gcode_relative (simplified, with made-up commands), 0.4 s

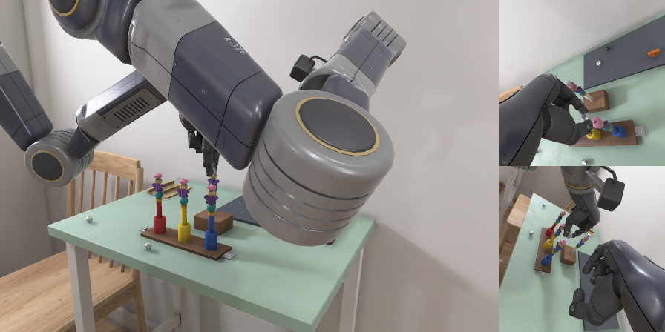R 359 -301 243, 6 16 -98, 34 92 17, 14, tips 17 27 106, 17 67 108, 6 44 74, -10 40 66, -21 39 59. L 379 -134 191, 3 1 -100, -94 -34 -4, 2, tips 15 -35 124, 16 -59 125, 6 -45 63, -10 -43 56, -22 -42 51. Base. Camera -215 -558 391, 84 47 -26, 49 -87 2

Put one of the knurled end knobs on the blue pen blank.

T1 G91 G1 X0.0 Y0.0 Z0.0 A0.0 B0.0 C0.0 S13.9
T2 G91 G1 X0.4 Y1.2 Z-17.3 A-0.1 B0.0 C-5.4 S0.0
